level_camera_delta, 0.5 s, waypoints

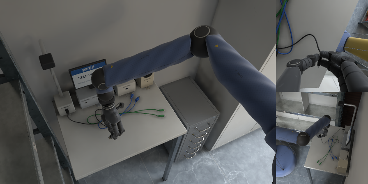R -96 1079 582, 12 96 -26, 65 -27 -71, 0, tips 0 -19 178, 15 2 170, -15 5 173. Base. Camera 1166, 2 78 62, 100 -2 0

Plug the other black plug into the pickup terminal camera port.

R466501530474554488500t500529486i500491496m500481490 B500500500
